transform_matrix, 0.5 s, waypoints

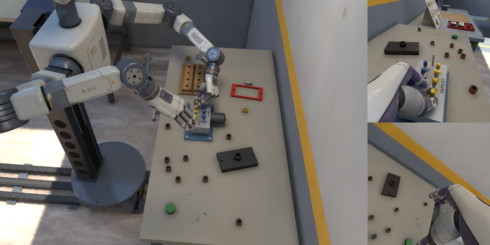R 488 -320 371, 0 0 -100, 100 0 0, 96, tips 15 -12 123, 21 106 124, 4 106 125, -13 107 122, -28 104 102. L 524 40 75, -52 -39 -76, -57 82 -4, 0, tips 17 -37 124, 16 -57 126, 6 -45 63, -10 -43 56, -22 -42 51. Base. Camera 628 -946 1144, -11 63 -77, 99 17 0
right matrix: -0.001 1.000 -0.001 0.488 1.000 0.001 0.001 -0.320 0.001 -0.001 -1.000 0.371; gripper: 0.096; thumb: 0.015 -0.012 0.123; index: 0.021 0.106 0.124; middle: 0.004 0.106 0.125; ring: -0.013 0.107 0.122; little: -0.028 0.104 0.102
left matrix: -0.636 -0.571 -0.519 0.524 -0.415 0.820 -0.394 0.040 0.650 -0.036 -0.759 0.075; gripper: 0.000; thumb: 0.017 -0.037 0.124; index: 0.016 -0.057 0.126; middle: 0.006 -0.045 0.063; ring: -0.010 -0.043 0.056; little: -0.022 -0.042 0.051
base: 0.000 0.000 0.000

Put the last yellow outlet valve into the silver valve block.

right matrix: -0.001 1.000 0.000 0.488 1.000 0.001 0.000 -0.320 0.000 0.000 -1.000 0.372
left matrix: -0.636 -0.570 -0.520 0.524 -0.416 0.821 -0.392 0.040 0.650 -0.033 -0.759 0.085; thumb: 0.016 -0.035 0.124; index: 0.015 -0.060 0.126; little: -0.021 -0.041 0.053
